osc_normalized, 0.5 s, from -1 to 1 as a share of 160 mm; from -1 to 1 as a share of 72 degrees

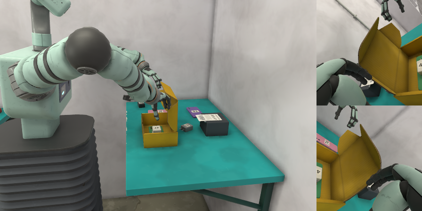R 471 -98 193, 23 23 -95, 61 73 32, 60, tips 13 3 104, 18 75 105, 4 75 106. L 479 248 194, 22 -23 -95, -58 75 -32, 59, tips 13 -3 105, 17 -75 105, 4 -75 105. Base. Camera 343 -929 541, 13 93 -36, 99 -14 0

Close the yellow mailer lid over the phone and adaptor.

[0.395, -0.032, -0.034, 0.218, 0.365, -0.009, -0.48, 0.000, 0.000, 0.000, 0.000, 0.000, 0.000, 0.000, 0.000, 0.000, 0.393, 0.017, -0.032, -0.202, 0.374, 0.010, -0.48, 0.000, 0.000, 0.000, 0.000, 0.000, 0.000, 0.000, 0.000, 0.000, 0.000, 0.000, 0.000]
